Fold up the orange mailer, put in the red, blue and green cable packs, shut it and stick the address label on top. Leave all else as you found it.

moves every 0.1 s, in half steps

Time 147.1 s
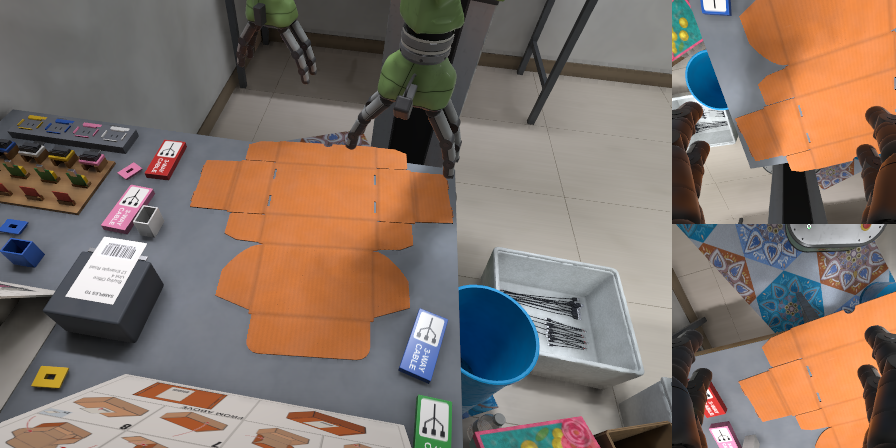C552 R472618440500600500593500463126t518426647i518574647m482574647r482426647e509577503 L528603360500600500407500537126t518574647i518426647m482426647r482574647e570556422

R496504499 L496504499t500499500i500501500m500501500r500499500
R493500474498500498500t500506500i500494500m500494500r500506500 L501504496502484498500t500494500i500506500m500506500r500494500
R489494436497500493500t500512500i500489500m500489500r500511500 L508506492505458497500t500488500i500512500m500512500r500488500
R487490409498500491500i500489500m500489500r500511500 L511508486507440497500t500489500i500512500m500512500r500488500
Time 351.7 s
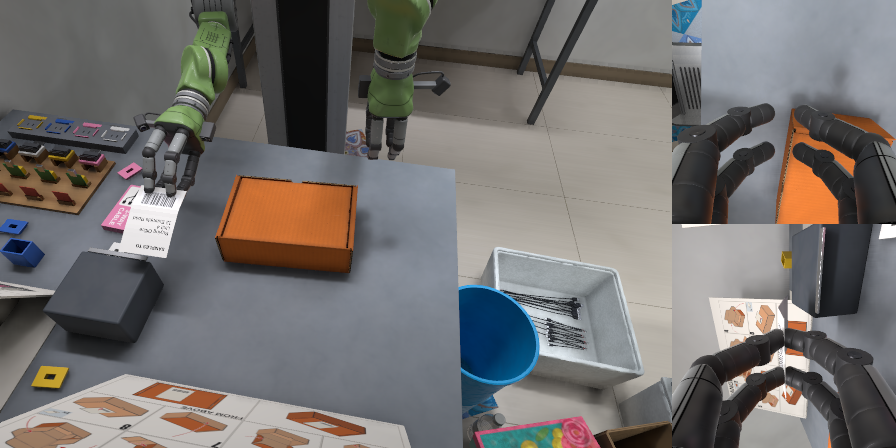C552 R436625357488526404503596526000t518495645i518505645m482505645r482495645e430616493 L524622383500600500503500400015t518515647i518485646m482485647r482516646e528582456

R599500536498494500500
R598498538498494500500
R598496540498494500500
R596496539498494500500
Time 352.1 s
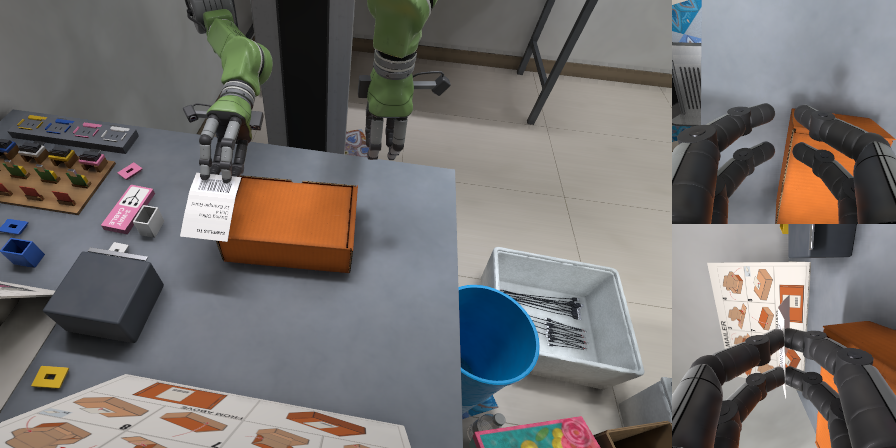C552 R457625365491525404502597525000t518495645i518505645m482504645r482495645e427617494 L524622383500600500503500400015t518515647i518485646m482485647r482516646e528582456

R596498539498494500500
R596502539
R590504536
R558504523
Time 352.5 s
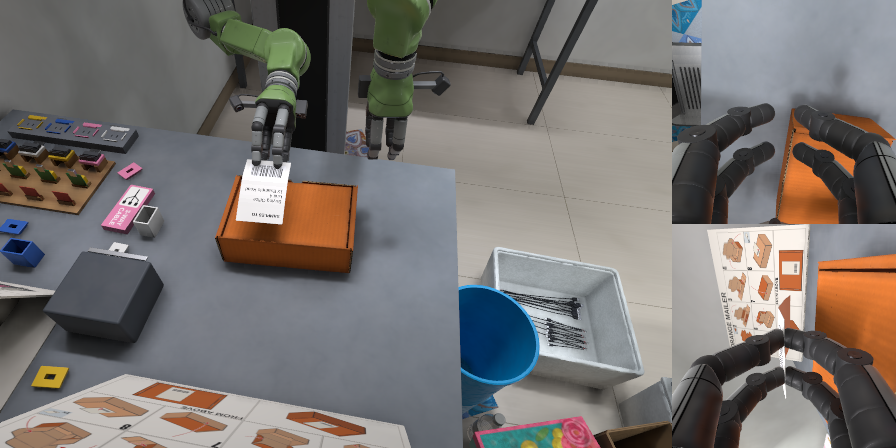C552 R477624373493524403502597524000t518495645i518505645m482504645r482495645e428618489 L524622383500600500503500400015t518515647i518485646m482485647r482516646e528582456

hold
R502504500
hold
L495500497t500496499i500502500m500503500r500497500
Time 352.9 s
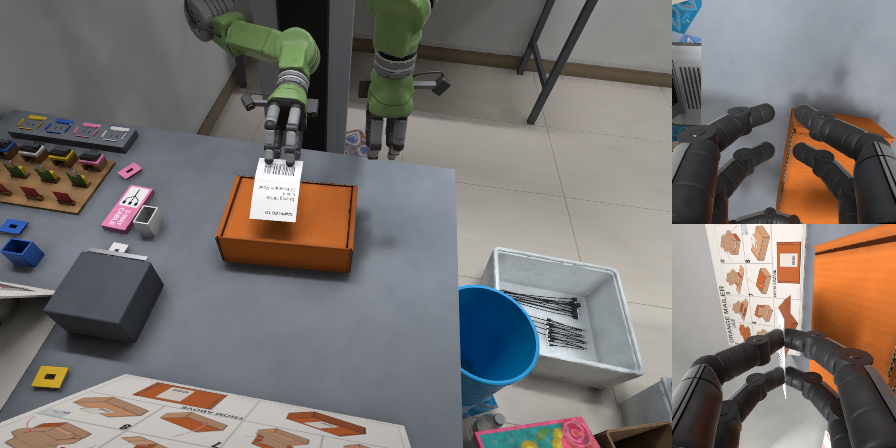C552 R480624374494524403502597524000t518495645i518505645m482504645r482495645e429618488 L523622383500600500503500400015t518515647i518485646m482485647r482516646e528582456

L470498469500502500500i500503499m500503499r500497499
L441496440500506500500t500490496i500513495m500513495r500487495
L427494423500508500500t500498500i500503500m500503500r500497500
L423492420498506500500t500495498i500508497m500508497r500492497
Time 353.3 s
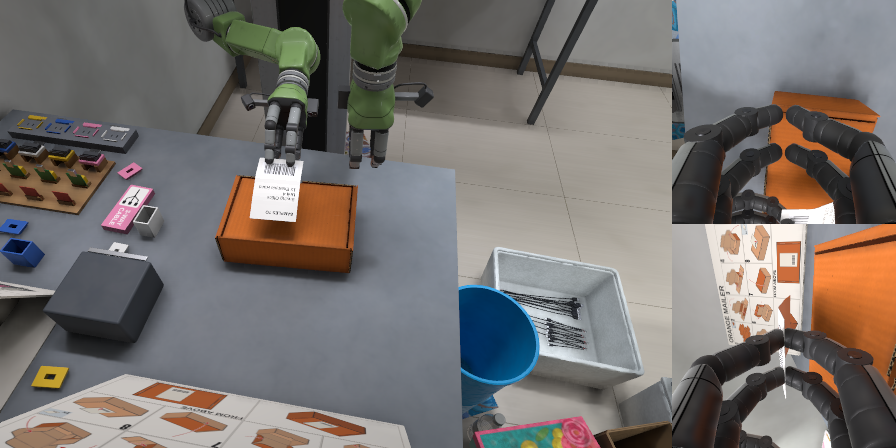C552 R480624374494524403502597524000t518495645i518505645m482504645r482495645e429618488 L514621372501600501500501400000t518508645i518492644m482493644r482508644e524580445

L423490422498506502500t500503502i500496503m500496503r500504503
L425490424498506502500t500497499i500505498m500505498r500495498
R500502502 L426492428498506502500t500491496i500513494m500514494r500486494
R500506500502500500500 L424494436496506501500t500502501i500497501m500497501r500502501
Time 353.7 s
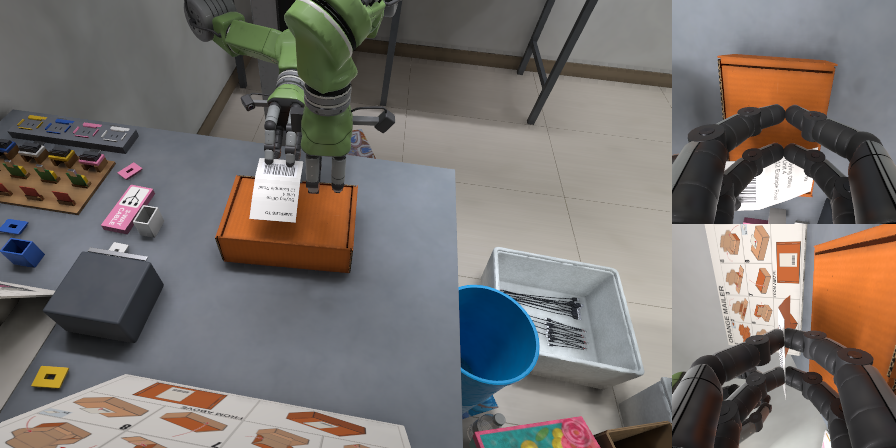C552 R480624374494524403502597524000t518495645i518505645m482504645r482495645e429618488 L498619356501600502496502400000t518507645i518494644m482494644r482506644e516573428

R499516496506500499500 L426502463i500495503
R499524494511500498500 L431508489
R499528494513500499500 L434512504
R501528494515498499500t501529480 L437514507
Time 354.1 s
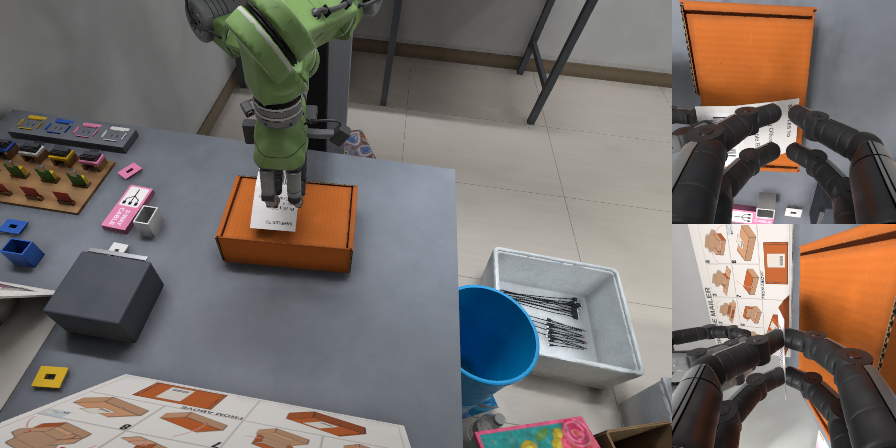C552 R479629373494531405503595531000t518495645i518505645m482504645r482495645e430618487 L483620351501600500494501400005t518511646i518490647m482489646r482510646e508570423

R500526498516500500500 L461532508
R500522502518500500500 L486550507
R501518504518500500500 L500560508500500502500
R503516507516500500500 L500558508
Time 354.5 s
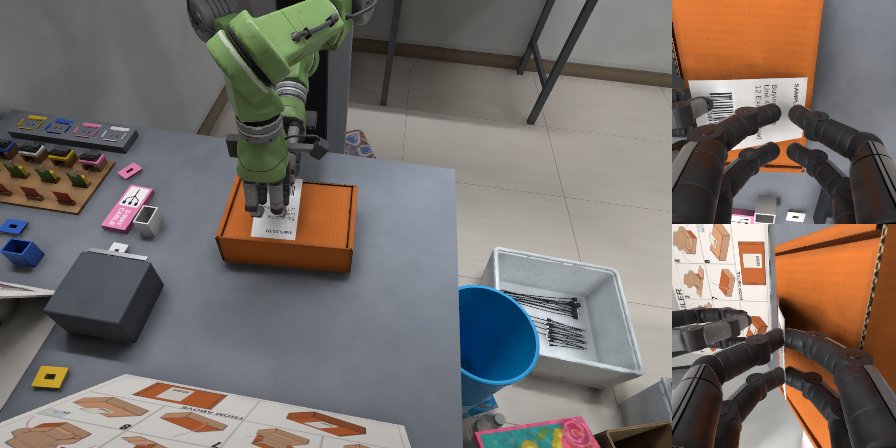C552 R479634372494542410503591542000t519495645i518504645m482504645r482495645e431617486 L478629353501600500494500400005t518511646i518490647m482489646r482510646e506575424

R501510506511500498500 L501554506
L501548504
R500502502502500500500 L499536504
L500524502
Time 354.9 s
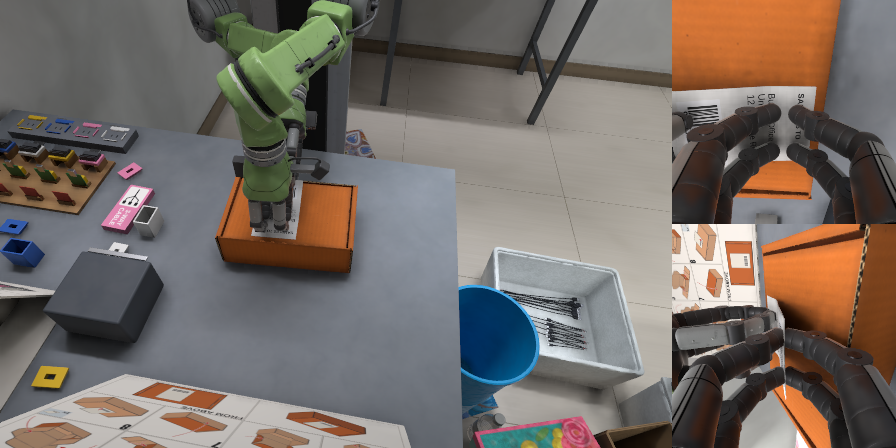C552 R479635373494547412503588547000t519495645i518504645m482504645r482495645e432617485 L478639353500600500494500400005t518511646i518490647m482489646r482510646e506580425

L500520502
L502524502i500499500
L502524502r500501501
Lt501502501r500502501
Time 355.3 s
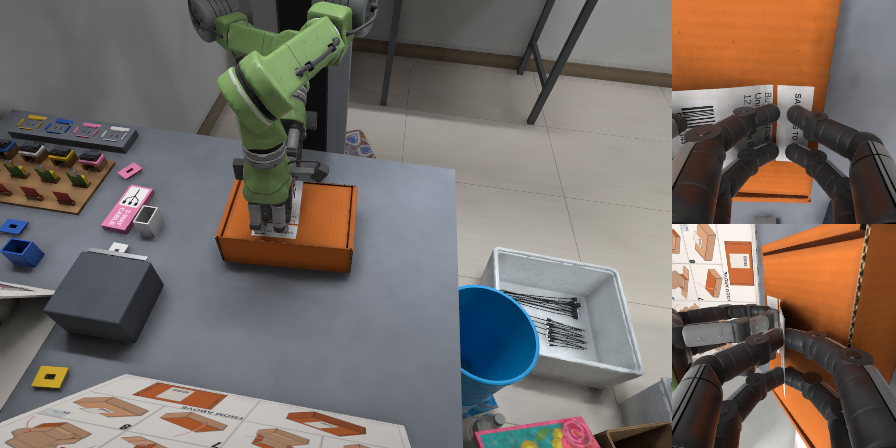C552 R479635373494547412503588547000t519495645i518505645m482504645r482495645e432617485 L478640353500600499494499400005t518509646i518489646m482488646r482509646e506580425

Lm500501501
Li500500501r500503502
R500502500 Lt500503502r500504502
Lt500504502i500500501m500501501
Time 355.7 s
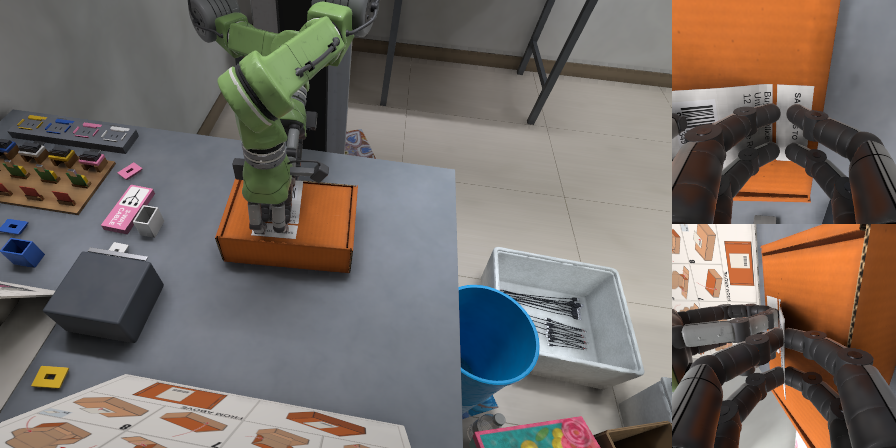C552 R479636373494547412503588547000t519495645i518504645m482504645r482495645e432617485 L478640353500600499494499400004t519509646i518489646m482489646r482509646e506580425

Lr500504502
Lt500504502
R500504498 Lr500505502
Lt500505502
Rt500528480i500458464m500458464r500542464 L503524505
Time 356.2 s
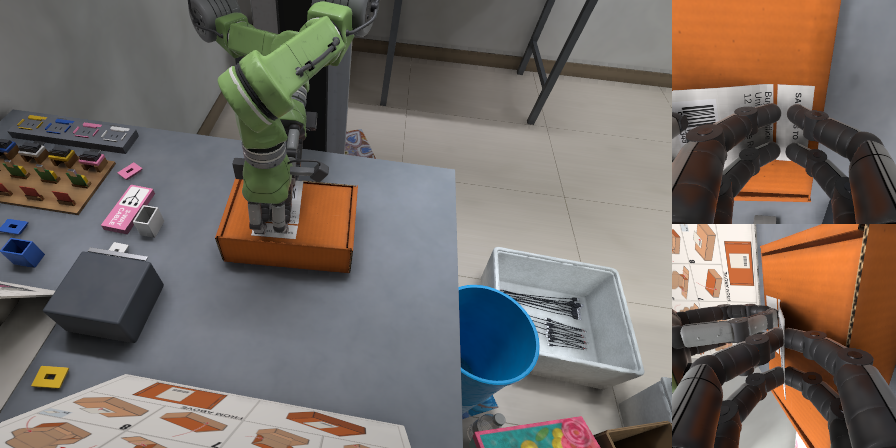C552 R479636373494547412503588547000t519495645i518504645m482504645r482495645e432617485 L478640353500600499494499400004t519510646i518490646m482490646r482510646e506580425

Rt499527480i500459465m500459464r500542463 Li500499501m500500501r500506502
Rt499525480i500461467m500461466r500540465
Rt500511492i500480488m500480487r500521487 Lt500505502m500499501
Rt501497500i500503501m500503500r500497500 Lt500505503
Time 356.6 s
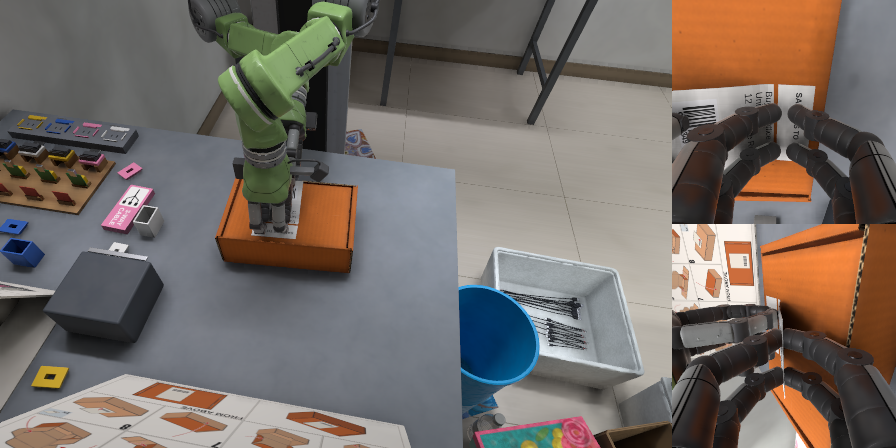C552 R479636373494547412503588547000t519493644i518504645m482504645r482494645e432617485 L478640353500600499494499400004t519510646i518490646m482490647r482510646e506580425

Rt501496500i500505501m500505500r500496500 Li500498501
R500502500t500495500i500506501m500506501r500495500 Lt500506503r500506502
Rt500496500i500505501m500506501r500495501 Li500498501
Rt500496500i500504500r500496500
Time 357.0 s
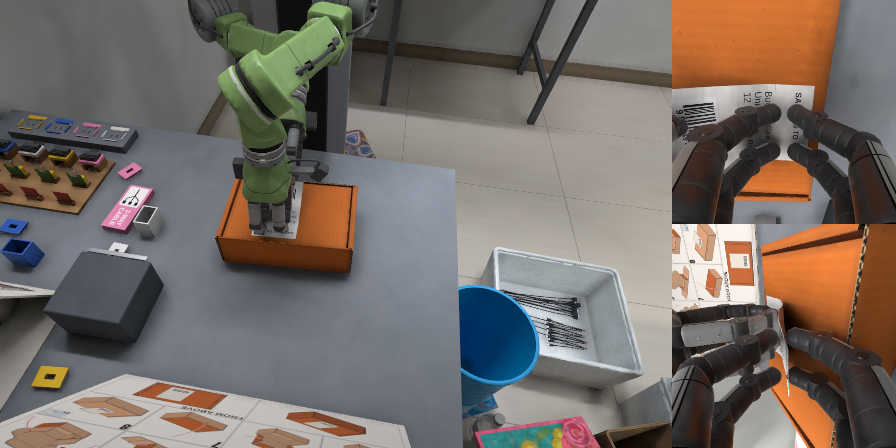C552 R479636373494547412503588547006t519488644i518510646m482510646r482489646e432617485 L478640353500600499494499400004t519510646i518490647m482490647r482511646e506580425

R502502502t500499500i500503500m500503500r500497500 Lm500498500r500505502
R502500509t500501500m500501500r500499500 Lt500507502
R501500515i500501500m500499499 Li500497501m500498501
R502500517i500499499m500496498r500501500 Lt500508503
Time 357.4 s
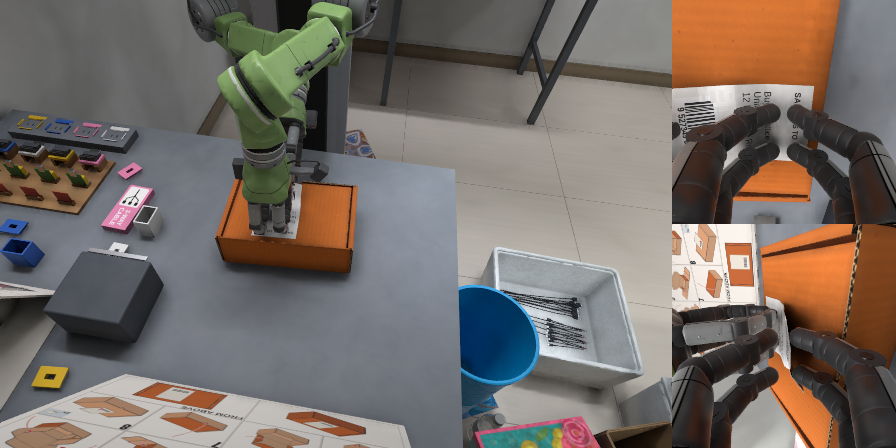C552 R479636374494547412503588547008t519488644i518512646m482515648r482487646e431617486 L478640353500600499494499400005t519510646i518489646m482489646r482511646e506580425

R504498521t500501500i500499499m500494497r500501500 Lr500506503
R504496528498498500500i500499500m500493497 Lt500508503
R505492534m500492496r500501500
R506492536i500499500m500491495 Lt500508503i500500501
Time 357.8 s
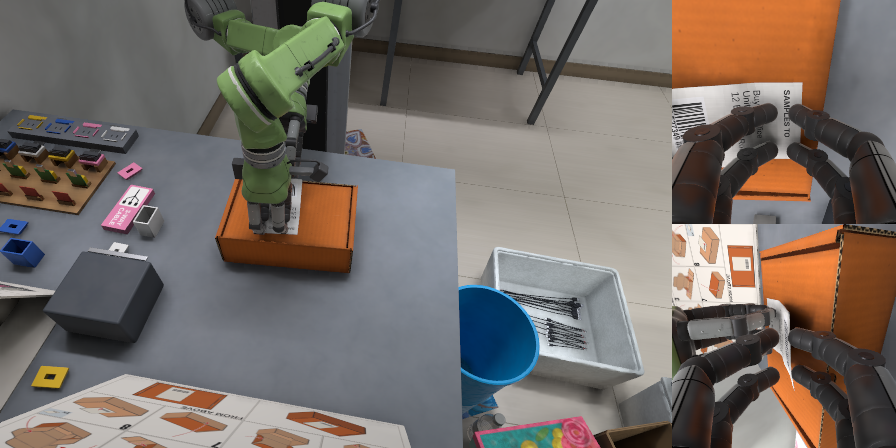C552 R479635379493545411503589545006t519489644i518511646m482514648r482488646e430617487 L478640353500600499494499400009t519511647i518487647m482488647r482511647e506580425

R506494528498498498500t500501501m500490494r500501500
Rm500493496 Lt500505502i500501500m500501500
R502502502t499499501i500502500m500504501r500499500
Rt499497501i500502501m500508503r500498501
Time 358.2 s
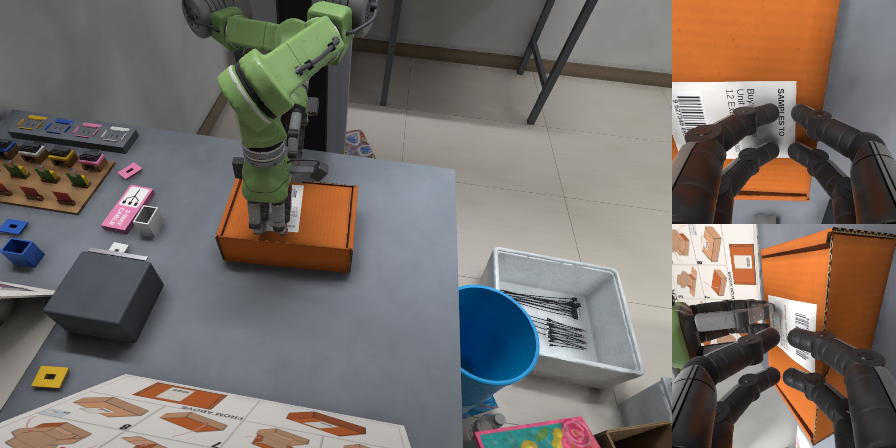C552 R480633382494545411503589545006t519489645i518511645m482508644r482488646e428616489 L478640353500600498494498400009t519513647i518488647m482489647r482511647e506580425

Ri500503501 Lt500503501i500501500
Rt500498501i500502501r500498501
Rt500499501m500502501 Lr500505502
R499504496 Lt500502501
Rt500499500 Li500502500
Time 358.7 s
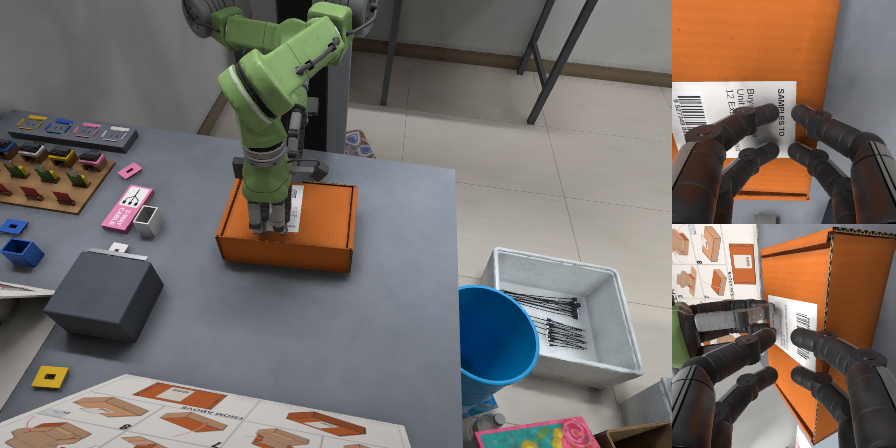C552 R480634382494545411503589545011t519487647i518513646m482513647r482487647e428616489 L478640353499600498494498400009t519513647i518488647m482489647r482511647e506581425

hold
R500504498 Lt500501501
hold
R490502498504500501500
R456490496516500500500 L505524505t499500500m500501499
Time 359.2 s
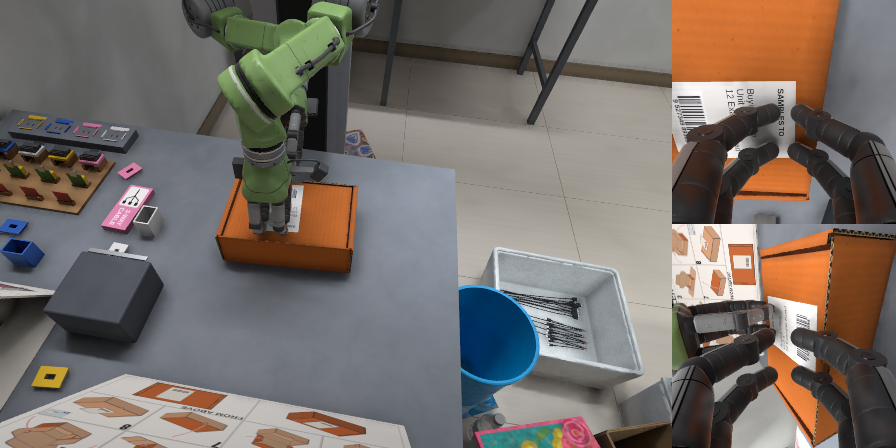C552 R479634381494546411503589546012t519486646i518514646m482514647r482486647e428616489 L478640353500600498494498400007t519513647i518489647m482488647r482511647e506580425

R420478493527500498500 L505522507r500505502
R401472493533500497500 L504520509
R399472494533500499500 L504518509t500499500
R399470494533500499500 L504518511r500504502
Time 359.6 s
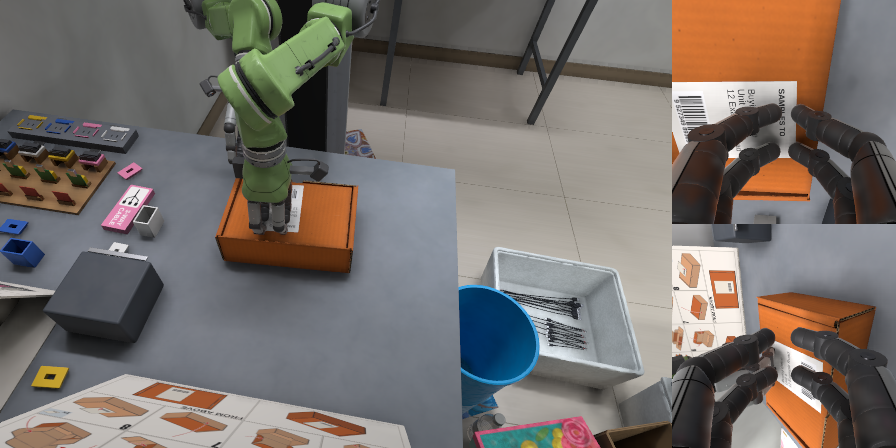C552 R460629380496564423504577564012t519486646i518514646m482514647r482486647e428613493 L478640353500600498494498400007t518513647i518490647m482490646r482512647e506581426

R399472494533500499500 L504516511i500499500m500499501
R401472495533500499500 L504514511t500498500
R409474494531502499500 L505514513r500501501
R445484498520502500500 L505514522
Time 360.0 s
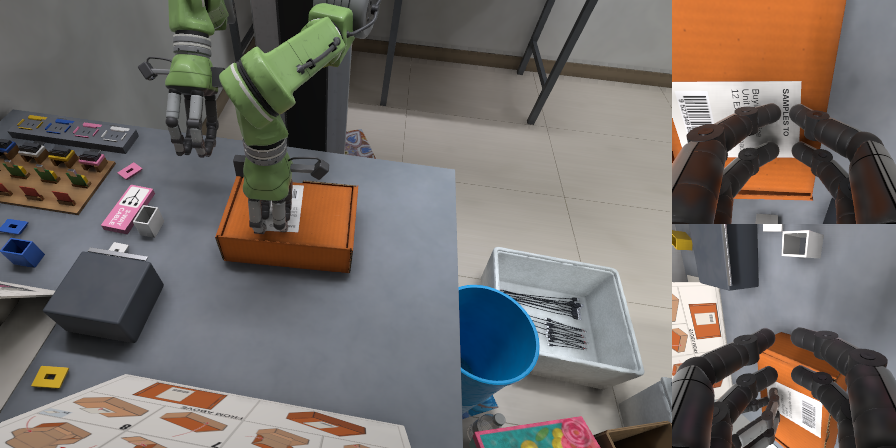C552 R439623380497580440505560580012t519486646i518514646m482514647r482486647e432609485 L478639354499600498494498400006t518511647i518489647m482489647r482516648e506582427

R482496500 L505514532r500498501
L504516538r500496500
L506516538r500495500
L504516538r500494500
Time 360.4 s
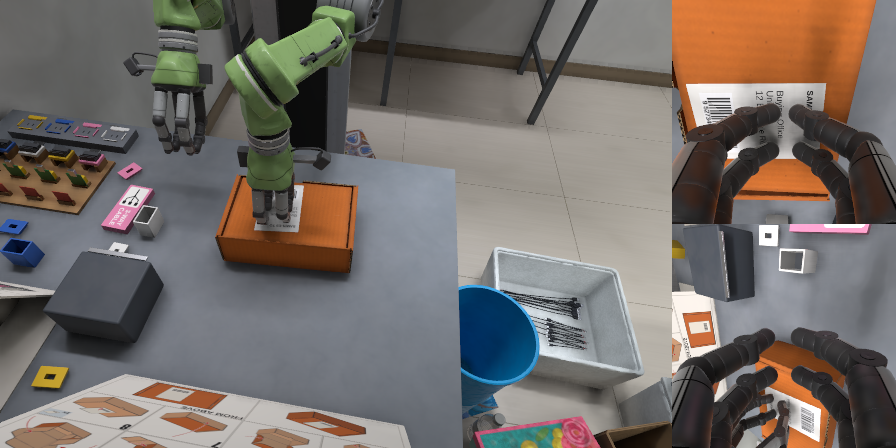C552 R437622380496582443505558582012t519486646i518514646m482514647r482486647e432608483 L479640360499600498495498400006t518511647i518489647m482489647r482515648e508586432

L504516538r500494500
L504514538t500500499r500495499
L504514538
L504514538
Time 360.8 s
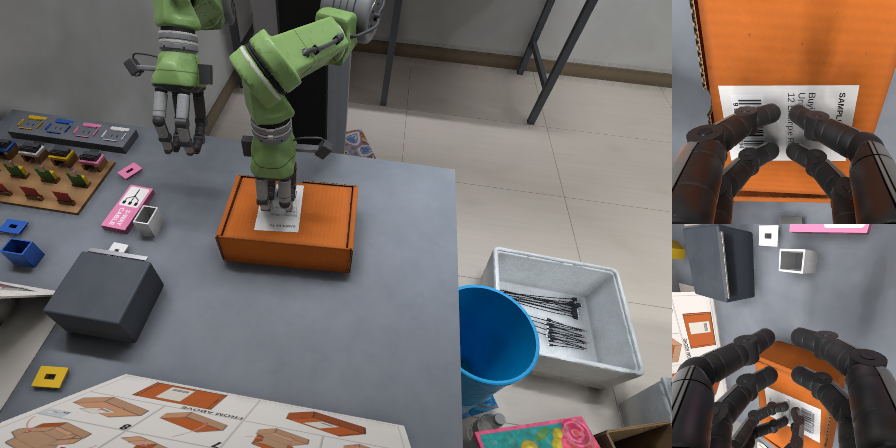C552 R437622380496582443505558582012t519486646i518514646m482514647r482486647e432608483 L479640366499600498494498400006t518511646i518490647m482489647r482509647e509589437

L503512533
L501512523
Li500499500m500499500r500501500
hold
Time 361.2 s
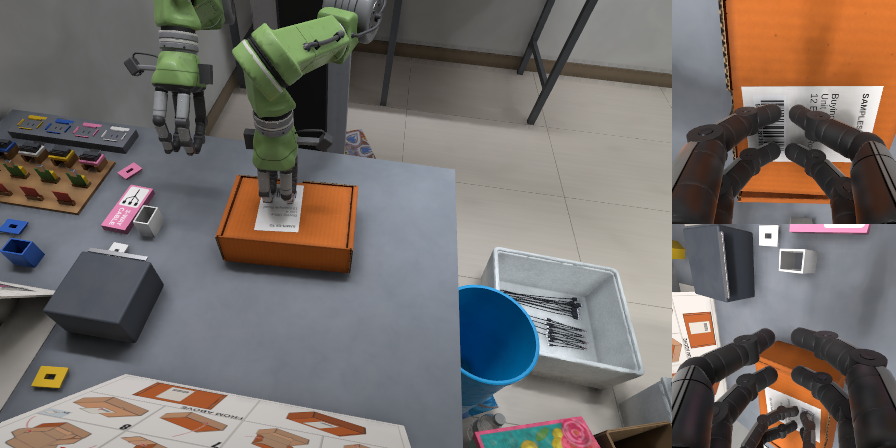C552 R437622380496582443505558582012t519486646i518514646m482514647r482486647e432608483 L479640370500600499494499400005t518511646i518490646m482490646r482509646e510591441

hold
Lt501500501i500498501r500502501
hold
R502502502 Li500499501
R501502504 Lr500502501
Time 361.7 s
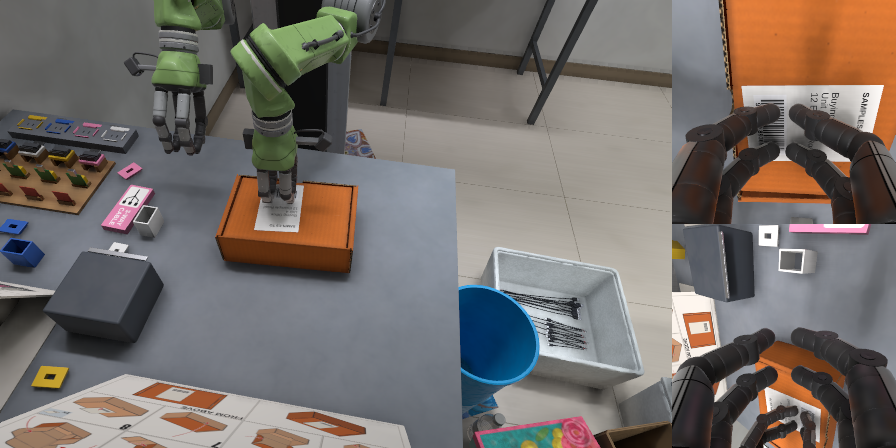C552 R437622380496582443505558582012t519486646i518514646m482514647r482486647e432608483 L479640370500600499494499400006t519511646i518489647m482489646r482509646e509591440

Lr500503501
hold
Li500499500
Rt500499500i500501500m500501500r500499500 Lt500500501r500504501
Rt500494500i500507500m500507500r500493500 L503502503t500506501i500492500m500494501r500510501
Rt500488500i500513500m500513500r500488500 L504484501t500514500i500488499m500488500r500517500
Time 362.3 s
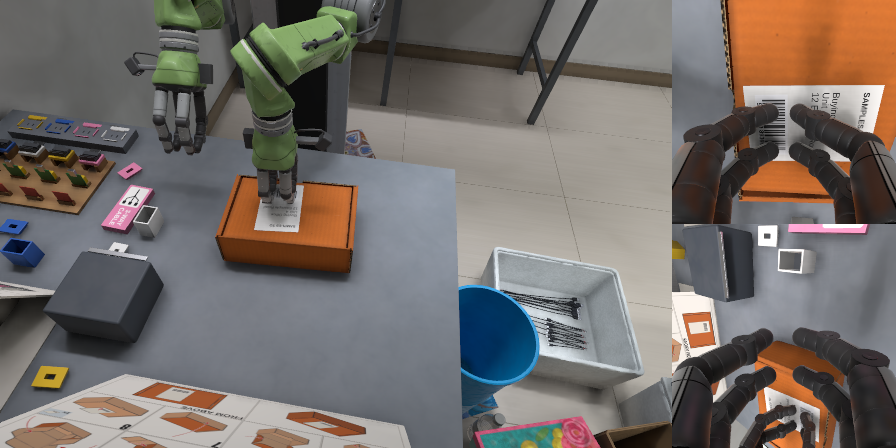C552 R437622380496582443505558582018t519482646i518517646m482517647r482483647e432608484 L479640371500600500494500400012t519514647i518486647m482487647r482515647e509591440

Rt500488500i500513500m500513500r500487500 L516456500t500521500i500484500m500484500r500523499
L537426500t500514499r500513499
L561428503t500505499i500493500r500505500
R502500502 L579444503r500498500
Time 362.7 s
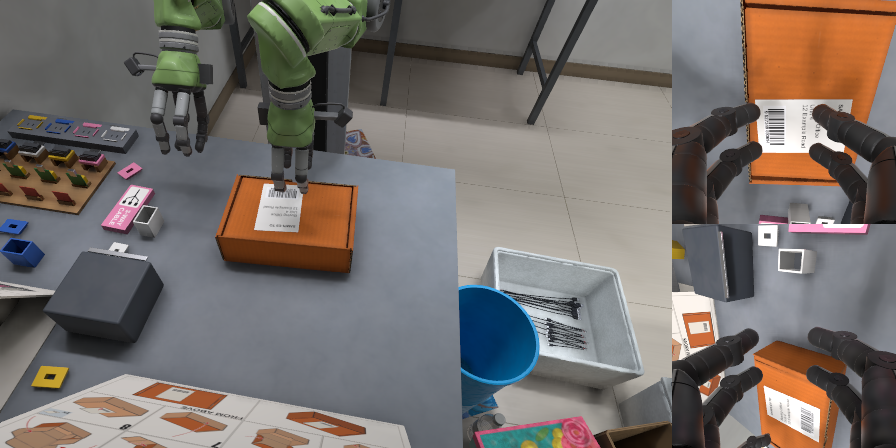C552 R437622380496582443505558582039t519472646i518528646m482528647r482472647e432608484 L488626370500600499494499400041t519530646i518472647m482473647r482530646e513585440

L591464504t500498500
L600476503
L603482504
Re500502500 L603482504e542470513
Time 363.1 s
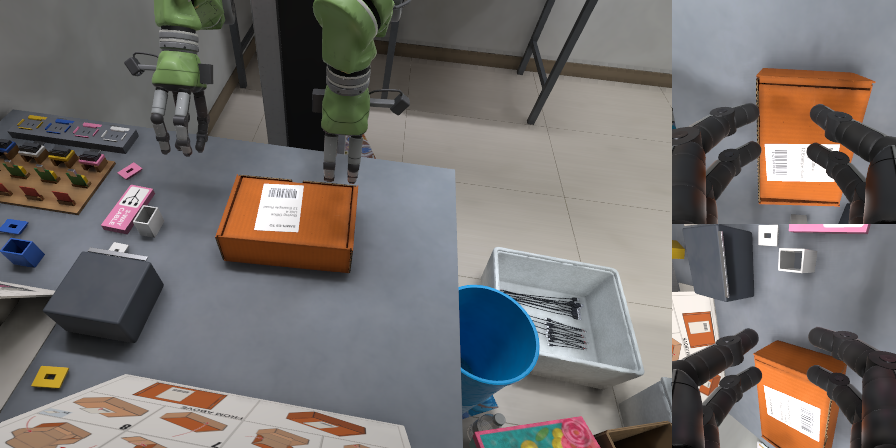C552 R437622380496582443505557582040t519472646i518528646m482528647r482472647e432608484 L506621371499600499494499400040t519528646i518472646m482472647r482529646e521582443

L603480504
L603482504
L577490505
L536494504
